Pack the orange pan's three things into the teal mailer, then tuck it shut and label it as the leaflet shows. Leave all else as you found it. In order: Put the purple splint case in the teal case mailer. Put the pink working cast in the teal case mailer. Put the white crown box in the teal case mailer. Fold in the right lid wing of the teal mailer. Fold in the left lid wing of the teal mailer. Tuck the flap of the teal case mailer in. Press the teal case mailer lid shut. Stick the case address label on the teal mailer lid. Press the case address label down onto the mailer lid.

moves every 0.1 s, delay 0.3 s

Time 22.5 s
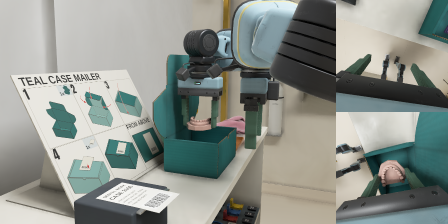C509 R518547465500600500409500541067e587505496 L542543413501600500533500594110e540499337

hold
R500517501
R500536501e500517508
R500548501e499521508
R499548500e498522505
R500541499e499522504
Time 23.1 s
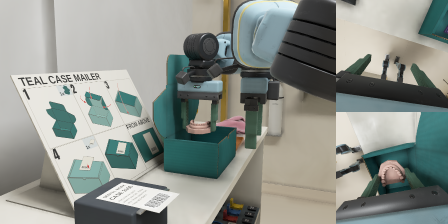C509 R518551465500600500408499540067e587507497 L542543413500600500533500594110e540498337

R500530500e500516503
R500514501e499507501
R500505500e500501500
hold
hold
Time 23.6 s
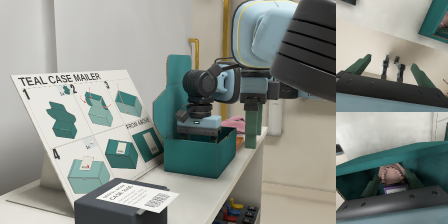C509 R518574465500600500409500540067e586518500 L542543413500600500533500594110e540498337

R500501500500500500510
R500501500500500500509
hold
hold
hold
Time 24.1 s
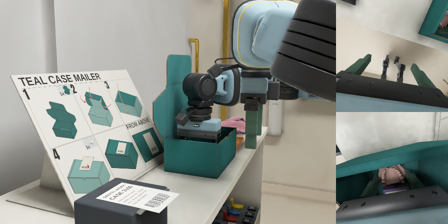C509 R518575466500600500409500540068e586518500 L542543413500600500533500594110e540498337

hold
R500484500
R500467500
R502456501500501500500
R504453505500501500484
R508454514e507476507
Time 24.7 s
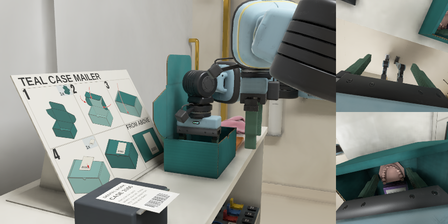C509 R518570466500600500409500540076e586518500 L542543413501600500533500594110e540499337

R513460523e513478516
R519472533500501499500e517485525
R523482540e523491533
R525491544500501500500
R525498545
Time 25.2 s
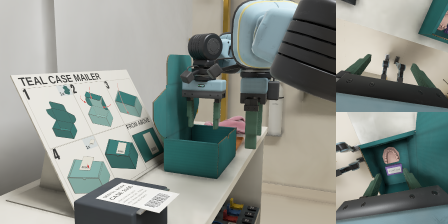C509 R522547473499600500409499541060e590506503 L542543413501600500533500594110e540498337

R525500545500501500500
R525500544500501499500
R526500544500501499500e529501527
R525500545
R521499547500501500500
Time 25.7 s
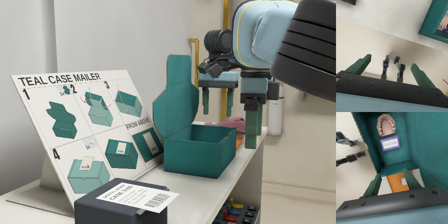C509 R535544497499600500410499543060e604505522 L542543413500600500533500594110e540499337

R514500547
R496503542
R480507535500501499500
R476520521e483503489
R481530511e488509493
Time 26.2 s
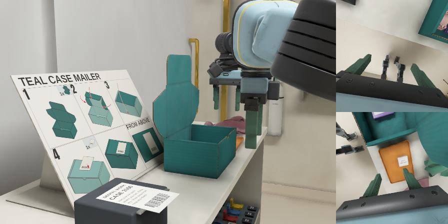C509 R546544521500600500410500544060e619507534 L542543413500600500533500594110e540498337

R490527504
R496518501
R499507499
hold
hold
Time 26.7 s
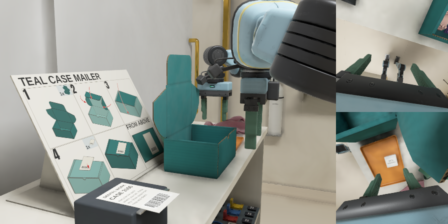C509 R537555530501600500411501545060e613511531 L542543413500600500533500594110e540499337

hold
R502511498500500501514
R504521496
R504528497
R501528499
R500525500
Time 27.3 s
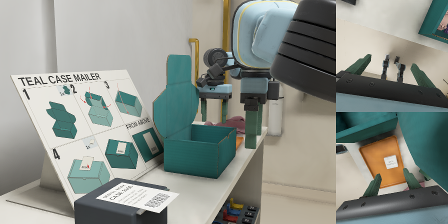C509 R537556530500600500411500545061e613513532 L542543413500600500533500594110e540499337

R499519500
R499510500
hold
hold
R501500500500500500460
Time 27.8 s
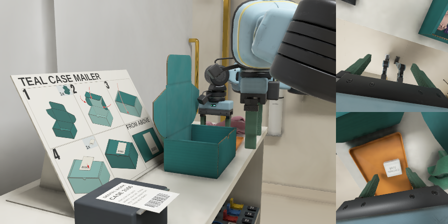C509 R538571529500600500411500545074e615519534 L542543413500600500533500594110e540499337

R501500500500500500460
R500500500500500500460
R500500500500500500460
R500500500500499499490
R500500500500500499490
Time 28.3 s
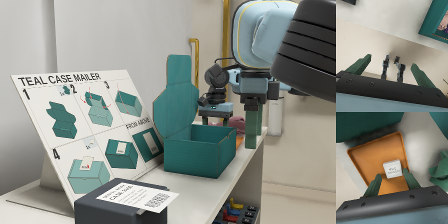C509 R538572529500600500411500545052e615520534 L542543413500600500533500594110e540499337

R500500500500500500490
hold
R500500500
hold
hold
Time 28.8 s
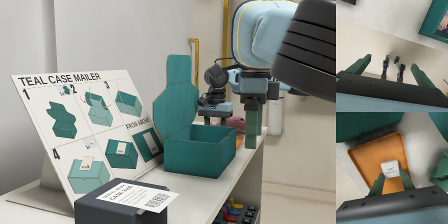C509 R538572529500600500411500545043e615520534 L542543413500600500533500594110e540499337

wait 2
R500483500e501488499
R501466500
R503453498
R508452496500499500500
R517458490
R524471481500499499500
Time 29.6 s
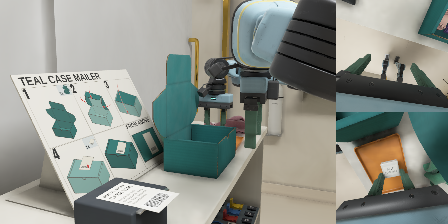C509 R539562529500600500411500545043e615515534 L542543413500600500533500594110e540498337

R512484468500499499500e504491500
R494495456500498500500e485492489
R479501451e473494480
R473501453500499500500
R472500457
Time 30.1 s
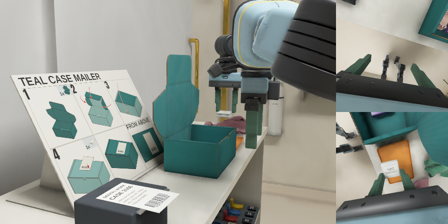C509 R545546518500600500410500543043e619508535 L542543413500600500533500594110e540499337

R475500462500499500500
R482501473
R489501484
R495500493
hold
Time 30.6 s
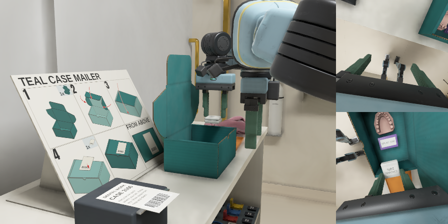C509 R531546495501600500409500541043e603506521 L542543413500600500533500594110e540499337

hold
hold
R499517500e502504503
R498536499
R498548499
R499550500
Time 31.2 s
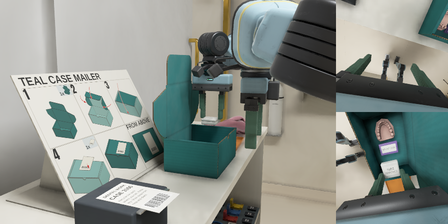C509 R529546492500600500409500541043e600506518 L542543413500600500533500594110e540499337

R499541500
R500530500
R500515500
hold
hold
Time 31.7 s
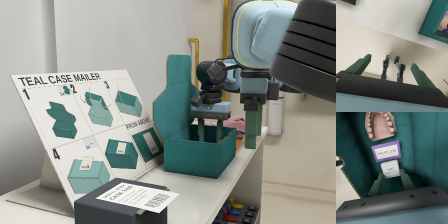C509 R529568492500600501409500541043e600516520 L542543413501600500533500594110e540499337

R500501500499500500510
R500501500499500500509
R500501500500500500500
hold
hold
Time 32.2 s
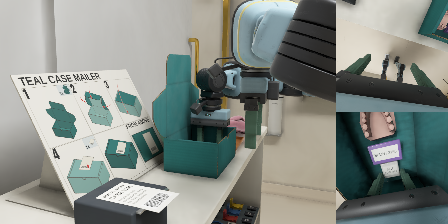C509 R529572492500600500409500541052e600519521 L542543413500600500533500594110e540499337

hold
R500487500e500491499 L490497503503505502460
R500474500e500484498 L480494507506511504460
R501466500e501481498 L476493508509514505460
R502465502499501500504 L475493509510515505468
R503463504497501502500 L475492509510516505500
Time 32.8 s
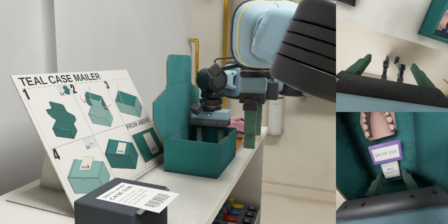C509 R529571492500600500409500541052e600517521 L540543414499600502536499593102e540499336

R505466508495501503500 L477493510510516506500
R507469512492502504500 L478492510510516506500
R510473516490503506500 L479493509510516506500
R512478518488503506500 L479493508510516506500
R512482520488503507500 L479493508510516506500
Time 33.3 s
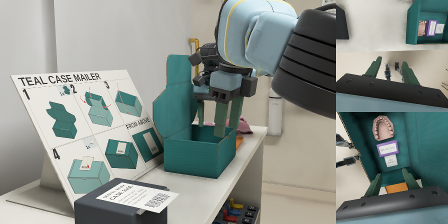C509 R530552493497600496409499542056e603509522 L527539419493598520561488578056e540502333

R512486520488503507500 L480493508509515505500
R512486519488503506500e528505519 L480493509509515505500
R511486520488503506500e525503516 L480493509510516506500
R510485520488502507500 L481493508510516506500e499508499
R510486520488503507500 L481492507510516506500e498507502
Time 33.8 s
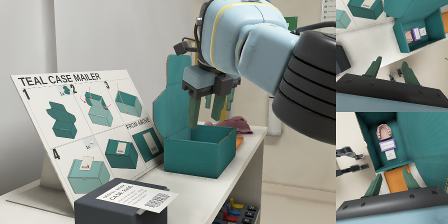C509 R535541502486597478412498547056e616510533 L517535423492592538581484556056e539508330

R507486520488503507500 L480491508510516506500e498508504
R499486522488503506500 L480493509510516505500
R491488522488503506500 L480493509510516505500
R483491520488503507500 L479494510510516506500
R479495516489502507500 L479494512510516506500
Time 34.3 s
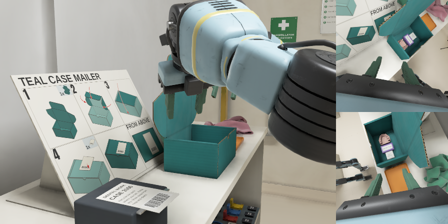C509 R541533513472587459415498553056e628513541 L506531427497583556595486527056e538513331

R478499511490502505500 L480497514510515506500
R479501506492502504500 L482500516509514505500
R485503500495502504500 L489503514507511504500
R491504497497501503500 L496503510505507503500
R497503497498501501500 L500502504
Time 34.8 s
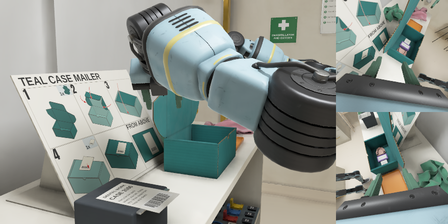C509 R533528524459571442418500558056e625516540 L494528433509570571600495492056e536517340

L500501501
R500500500500500500500
hold
hold
R494511494e499503499 L503511510
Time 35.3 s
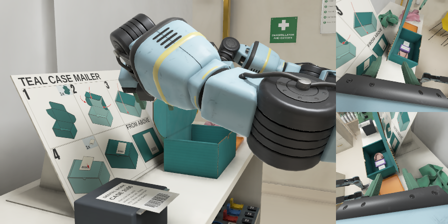C509 R528529524455566439420500559056e623519539 L491529438515565574598500481056e536519347

R487521488500501500474e495507498 L506521520500500500475
R485523486e493509497 L506524524
R489519487e495507498 L504520520
R494509491 L503509511500499500500
L502504503
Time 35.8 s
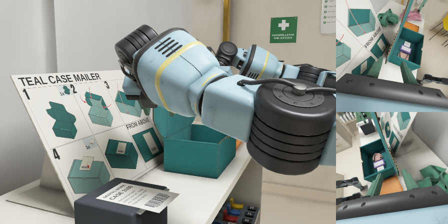C509 R525535521455566440420500560045e622520538 L493535443515565574598500481042e536521349

hold
R500500500500500500470 L499500500500500500469
hold
hold
hold
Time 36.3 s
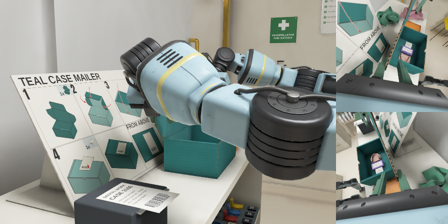C509 R523539518455566440420500560030e620522538 L493539447514566574598500482031e536524352

R500500501
hold
R500500501500502500500 L500500499500499500500
R502500499500507500500 L503500499500493500500
R504500497500513500500 L505500499500487500500
R506501495500517500500 L508500499500483500500e500498473
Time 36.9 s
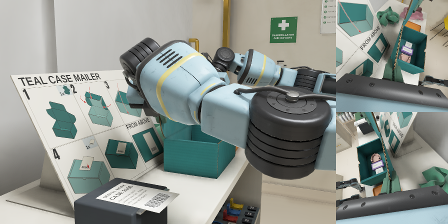C509 R523539517455566439420500560002e620522537 L493539447514566574598500481002e536524352

R507501495500519500500 L509500499500482499500e501494474
R506501494500519499500 L509500500499481499500
R505501494500519499500 L508501501499481499500
R504501494500519499500 L508501501499481500500
R504501494500520499500 L508501502499481500500
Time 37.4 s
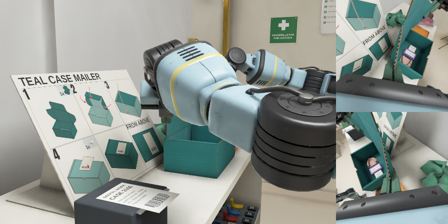C509 R525539515442565452436500577002e631522543 L496539447497565576600500504002e536523341

R503501494501520499500 L507501503499481499500
R503501494501520499500 L507501503499481499500
R502501494500519499500e499489499 L506501504499480499500
R501501494500520499500e495489499 L506501504499480499500
R501501494500520499500e489493497 L506501504499481499500
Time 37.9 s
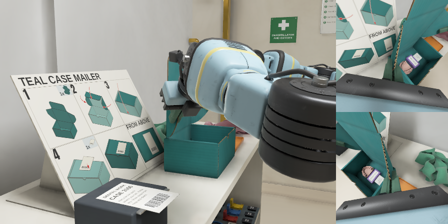C509 R527538512429565472464500593002e638520545 L501539448473565571593500536002e537519337

R500501494501520500500 L506501504499481499500
R499501494501520499500 L505501505499480499500
R499501494500521499500 L505501506499480499500e502488527
R499501494500521500500 L505501506499480500500
R499501494501520501500 L505502506500481501500
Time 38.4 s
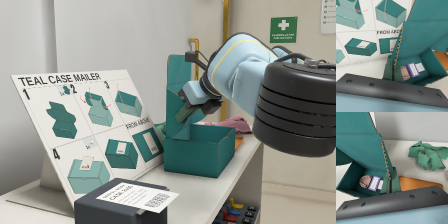C509 R528539506424565501501500600002e635516544 L505539451448565556573500569002e536514344

R500503494502519505500 L506503505502482504500
R502505495504517509500 L507505503504484508500
R504507496505512513500 L507508500506488511500
R506509497507508516500 L507510498507493514500
R506510499508505517500e499513501 L507511497507496516500e500509504
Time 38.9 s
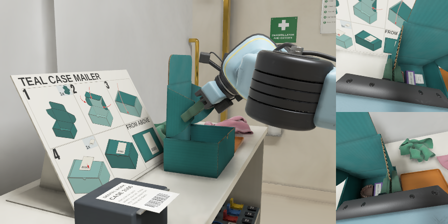C509 R527539502427563527535500594002e623514538 L508539454430562535545500589002e538510358

R506511500508503517500e500515501 L506512496507497517500e500510503
R506512500508502517500e500518501 L505513496507498517500e500512504
R505512501508503517500e498519500 L504514496507499517500
R504511501508503516500 L503513497507499516500
R503509502506503513500 L502512497506498513500
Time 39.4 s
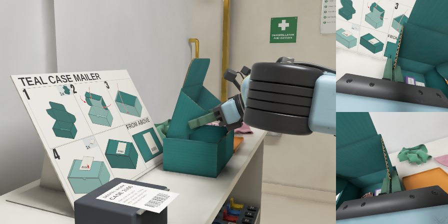C509 R530544499416536541545502589002e621521538 L512544454413536533535498594002e538515363

R502506502504502507500 L502508498503498507500
hold
L500502498500499500500
hold
hold
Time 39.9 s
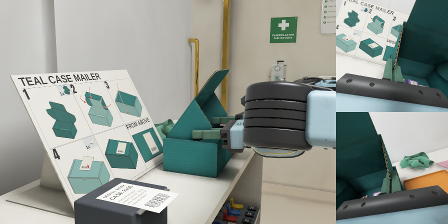C509 R532549498411509544544503590002e621529538 L514549454407509536535497593002e538522365

R500501503500503500514
hold
hold
hold
R500500500499500499500
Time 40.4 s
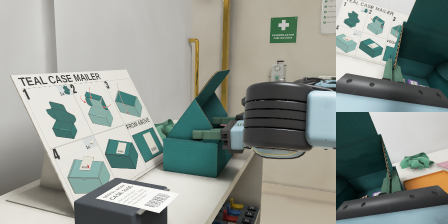C509 R532549498411508544545503589004e621530538 L514549453407508536536497593002e538522365

R506499497497500494500 L500501500499502500500
R512498494495500489500 L500501499498504500500
R517497491494499486500 L499501498497504501500
R520498490492499484500e504484502 L499501498497504501500
R521497490492500483500e502482501
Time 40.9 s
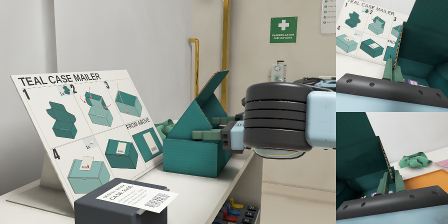C509 R533549498412512545546503589016e621529538 L514549453407508535535498594002e538522365

R520496491493499483500e504483502
R515494499497495484500
R510489507502491486500
R506486512505488487500
R504486515507486488500
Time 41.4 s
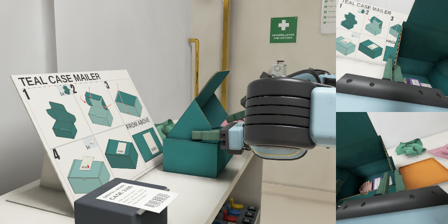C509 R543547493419543540545502589016e623521539 L513549452409509540540502592002e537520362

R504486516507486489500
R504485515507486489500
R502485513507486489500
R501485511508486489540
R498485508508486489540
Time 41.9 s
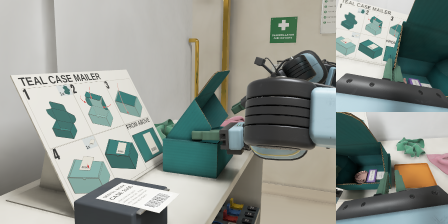C509 R547540499423558527524486596016e636515544 L513549452409508540540502592002e537520362

R494484505507486489540
R492484503507486489532e493485495
R492484502508486489500
R492483501508487489500
R492484501507487489500
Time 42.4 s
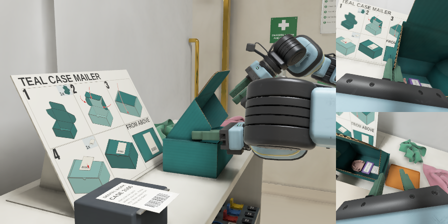C509 R547531504430570516494472596049e641510545 L513549452409508540540502592002e537520362

R492484502507486489500
R492483502507486489500
R491482502507486490500
R491483502507487490500
R492483502507487489500
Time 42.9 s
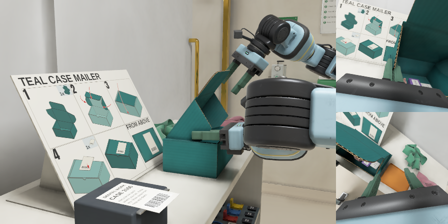C509 R543523505443581510463464586066e634502541 L513549452409508540540502592002e537520362

R492483502508486489500
R492484501508486489500
R490484498507487490500
R483488485506488491500e473483473
R475494470506489491500e467484464
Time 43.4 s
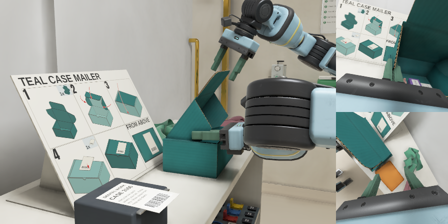C509 R538513507457590508436464567066e624495533 L513549452409508540540502592002e537520362

R471498460506490493500e463488459
R472502458505493494500e466492458
R476506464503495496500e473496464
R483508472502496497500
R497511483
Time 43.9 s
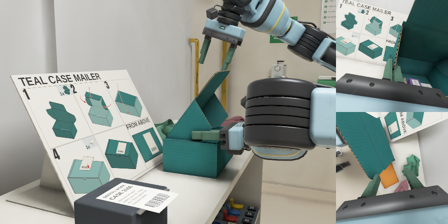C509 R528508496471595510417470547066e608487517 L513549452409508540540502592002e537520362

R509512490500499499500
R513514495498500497500
R511516496498500495500
R509519497498500495500
R507521497497500495500
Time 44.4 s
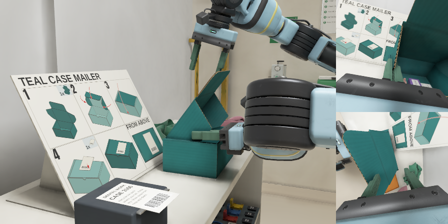C509 R522512482476596512413473540066e600487507 L513549452409508540540502592002e537520362

R503523499497500495500
R500523500498500495497
R498522501498500495500
R495522502498500495500e495508498
R492521504498500495500
